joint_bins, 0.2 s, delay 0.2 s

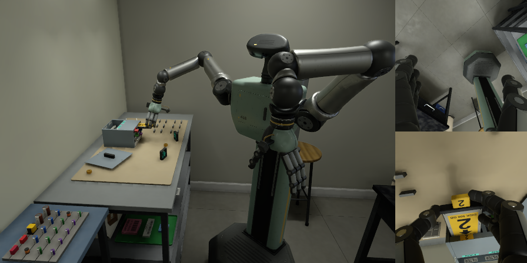R joints 48 126 -69 111 -54 11 43, 258 -679 121, 20 -12 -97, 73 68 7, 65, tips 0 -41 144, 23 19 144, 0 42 147, -23 35 147. L joints -24 142 34 100 -79 45 -139, 495 341 331, 0 0 -100, 0 -100 0, 126, tips 0 76 145, 23 -74 147, 0 -74 147, -23 -74 147. Torso joints 692. Base. Camera 1075 660 718, -62 -68 -39, -75 67 2

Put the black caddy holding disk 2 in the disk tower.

122 118 135 112 125 131 123 102 128 128 128 128 128 128 128 128 128 128 128 128 128 128 128 128 128 128 128 255 128 128 128 128 128 128 128 128 128 128 128 128 128 128 128 128
